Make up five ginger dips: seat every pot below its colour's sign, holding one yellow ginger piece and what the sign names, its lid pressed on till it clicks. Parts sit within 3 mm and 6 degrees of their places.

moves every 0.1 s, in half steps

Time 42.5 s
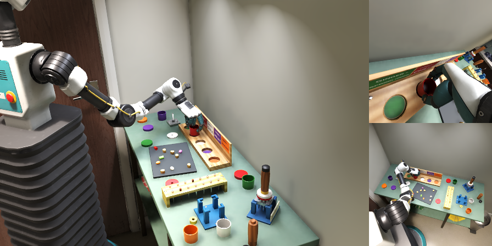C528 R501710630500600500582500443041t515518624i524573626m506573625r490543556l478542551e425667586

R497518500
R497518500
R497514500
R496508498
hold
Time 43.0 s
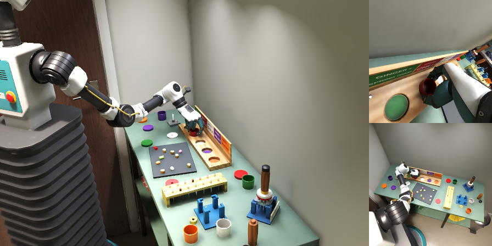C528 R501714630500600500582500443041t515518624i524573626m506573625r490543556l478542551e424668586

hold
R497496500501500502500
hold
hold
hold
R499494498t500506499i500496499m500497499
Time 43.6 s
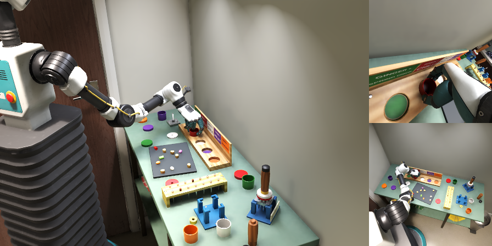C528 R501714630500600500582501442041t515518624i524573626m506573625r490543556l478542551e424668586

R499492498t500501500i500499500m500499500
R499482498t500498500i500502500m500502500
R497472500t500496500i500505500m500504500
R496460501499498498500t500491500i500512500m500511500r500499502l500499501
R492452506500492500500t500493500i500510500r500497503l500500503
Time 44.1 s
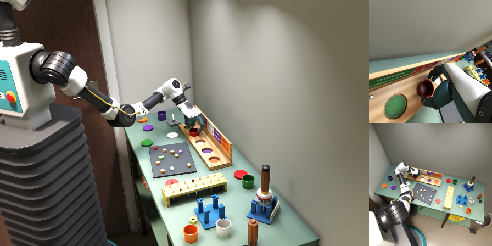C528 R501709631500600500582500443057t515510625i524582626m506581625r490542557l478541552e425667586

R475444530500480500500t500496500i500505500r500498506l500499503
R454446555500468500500r500499504l501498506
R436458580500462500500t500501500
R429472587500460500500r500500502l500500503
R427484594500458500500r500500502l500500502
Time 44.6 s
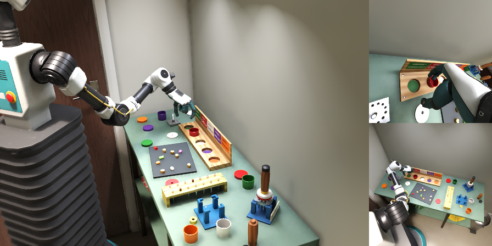C528 R488699647500600500595500470061t515509625i524585626m506585625r490540562l478540558e417668592

R427492591500458500500r500500502
R428496593500458500500r500500502
R428498593502458499500r500500502
R427502591502458499500r500500502
R427506591502460499500
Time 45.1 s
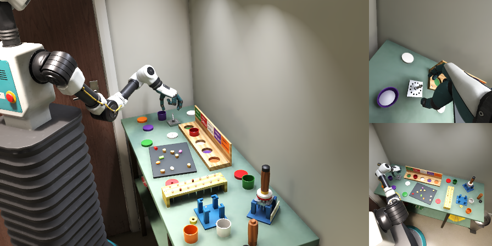C528 R470699671500600500600500506061t515509625i524585626m506585625r490540565l478539559e404667602

R430516589500460500500
R435528582500462500500
R451538560501468502500
R469540535503476500500
R487526513503486500500
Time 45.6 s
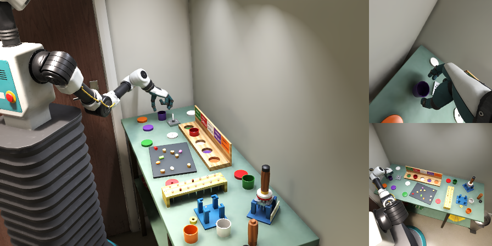C528 R458708687500600500594500533061t515509625i524585626m506585625r490540566l478539559e397664608

hold
hold
hold
hold
R497520500t500505500i500496500m500495500
R497540500
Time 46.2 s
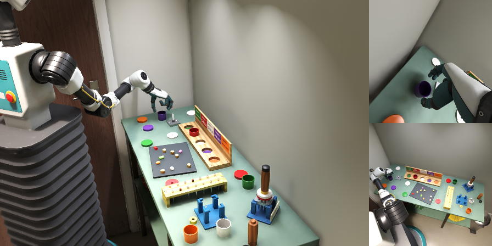C528 R458710687500600500594500534059t515510625i524584626m506584625r490540566l478539559e397664608

R496540498i500496500m500495500
R497518500t500504500i500495500m500495500
R497504500t500504500i500495500m500495500
Rt500504500i500494500m500495500
Rt500504500i500494500m500495500
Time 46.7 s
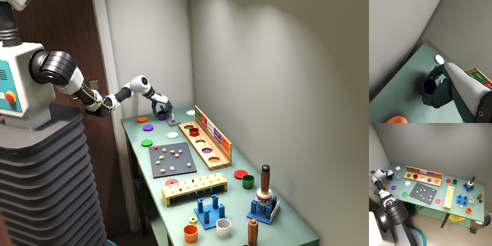C528 R458716687500600500594500534044t515517625i524576626m506575626r490540566l478539559e397664608

Rt500499500i500494500m500495500
Rt500504499i500497499m500498499
Rt501512498i499496499m500497499r500500498l501500498
Rt502520496i499494498m500495498r500500497
Ri499492499m500493498l501500497
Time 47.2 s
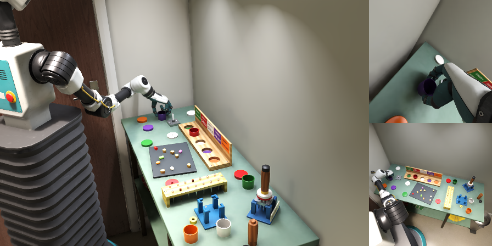C528 R458716687500600500594500534041t515518624i524574626m506573625r490540564l479539558e397664608

Rt501518496i499490498m500491497r500500497
Rt501517497r500500497l500500498
Rr500500497l500500498
Rr500500497l500501498
hold
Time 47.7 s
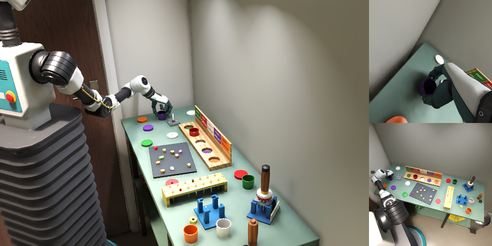C528 R458716687500600500594500534040t515518624i524573625m506573625r490540559l479540554e397664608

Rt501518497m500492498r500501497l500501498
hold
hold
R498484497r499501499l500501498
R497470492
R497454477500508500500
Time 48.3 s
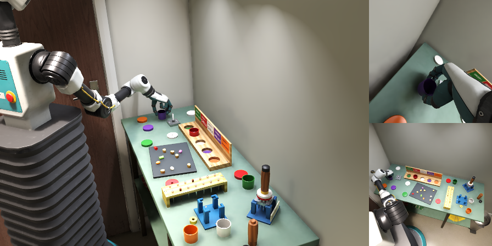C528 R458713687500600500594500534040t515518624i524573625m506573625r490542557l478542551e397665607

R498444458499514498500r500502499
R505436432499522498500
R515438414500524500500
R530446399500528500500
R539458395500528500500
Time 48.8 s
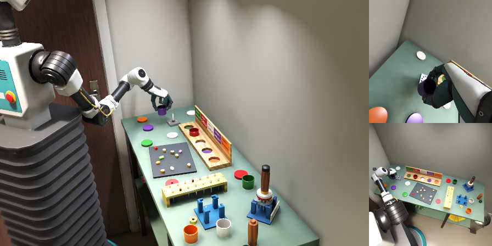C528 R461700670500600501599500517040t515518624i524573625m506573625r490543556l478542551e395671599

R545470393498528501500
R550478393497526500500
R553486394497526500500
R555492395499528498500
R556496397500528500500
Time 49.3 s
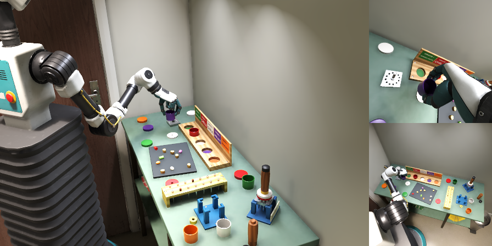C528 R474696643500600500600500493040t515518624i524573625m506573625r490543556l478542551e407677583

R557500398500526500500
R559504397500526500500
R558506400499528498500
R561508400499528498500
R564510403498526501500
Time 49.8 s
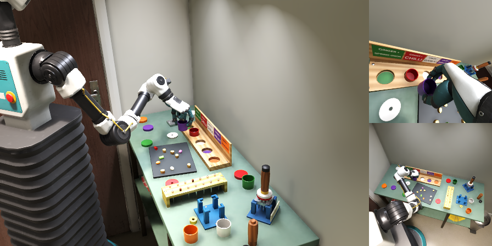C528 R490698618500600500595500470040t515518624i524573625m506573625r490543556l478542551e423675561

R565512408498526501500
R568516412500528500500
R572526417499528498500
R574530426499526498500
R563532447500520500500
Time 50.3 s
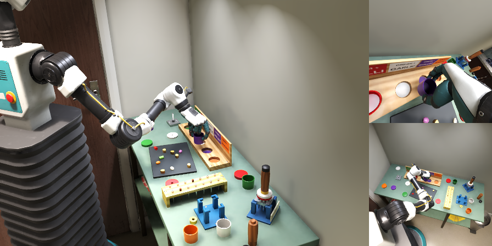C528 R508704596500600500586500449040t515518624i524573625m506573625r490543556l478542551e437666545

R548526467500516500500
R524514488
R508502497
hold
hold
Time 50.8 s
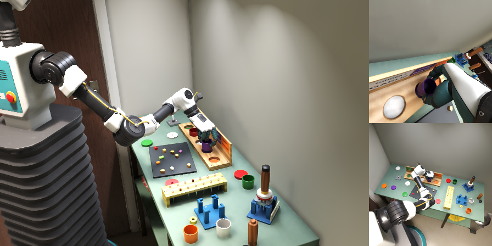C528 R514708591500600500582500443040t515518624i524573625m506573625r490543556l478542551e439664546

hold
hold
hold
R500498503
hold
hold
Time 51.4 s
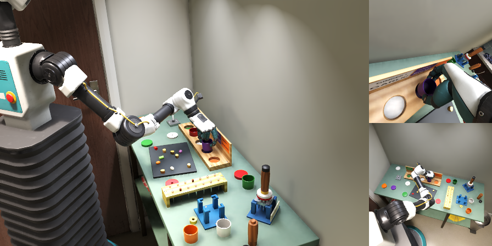C528 R515708592500600500582500443040t515518624i524573625m506573625r490543556l478542551e439664546

hold
R496506501
R493516501
R493522501
R497520500
R500518500500500497500
